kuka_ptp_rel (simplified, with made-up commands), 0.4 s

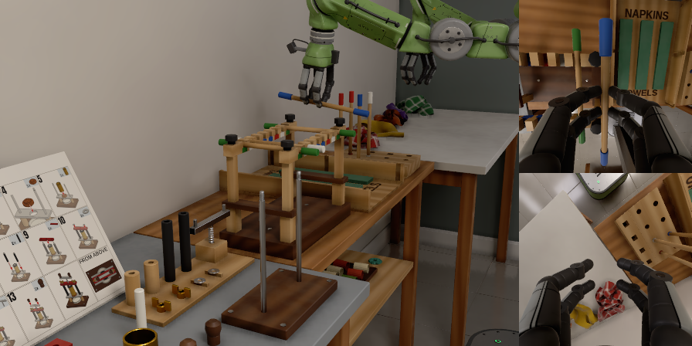R joints 21 -7 82 39 120 151 42, 504 -348 1037, 1 3 -100, 56 83 4, 33, tips 18 -25 146, 18 25 147, -18 24 146, -18 -25 147. L joints 18 6 74 34 135 138 -157, 580 322 1060, 15 -8 -99, -1 -100 8, 6, tips 18 10 146, 18 -12 146, -18 -12 147, -18 11 146. Torso joints 788. Base. Camera -85 1771 1301, 48 -84 -26, -87 -49 -2

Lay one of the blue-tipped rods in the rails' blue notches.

R: PTP_REL {A1 0.03, A2 -0.16, A3 0.15, A4 0.06, A5 -0.02, A6 0.05, A7 -0.07}
R: GRIP(32.9)
L: PTP_REL {A1 6.62, A2 23.51, A3 -17.68, A4 -15.22, A5 -2.76, A6 -3.91, A7 -5.34}
L: GRIP(0.0)
